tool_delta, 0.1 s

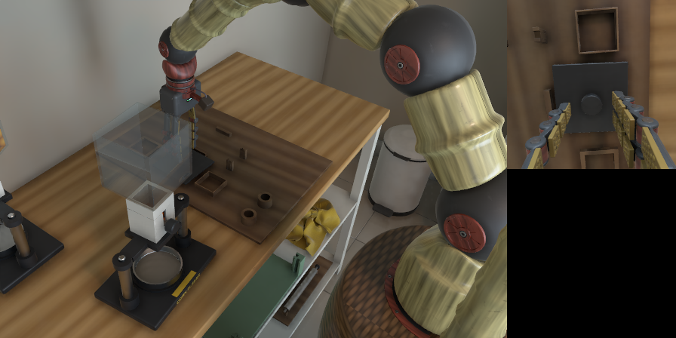R -128 779 977, 0 100 -1, -58 0 -81, 55. Camera 1674, 4 65 76, 100 -6 0

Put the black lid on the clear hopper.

R500499517500500500465
